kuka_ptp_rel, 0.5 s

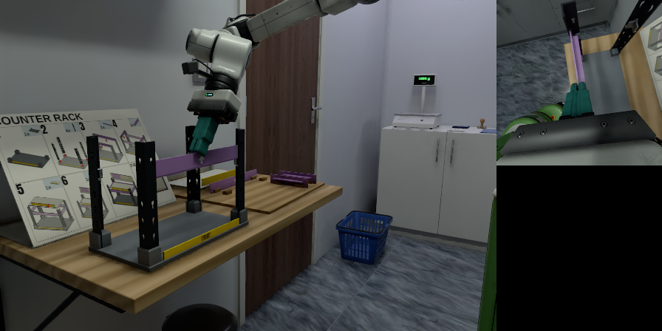R joints -7 73 -108 117 -131 55 34, 432 431 206, -10 52 -85, 98 18 0, 2. Torso joints 590. Base. Camera -191 927 318, 69 -70 -18, -71 -70 0

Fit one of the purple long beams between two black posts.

PTP_REL {A1 0.17, A2 -1.02, A3 -1.09, A4 -1.09, A5 -1.10, A6 -0.97, A7 -0.47}
GRIP(0.3)
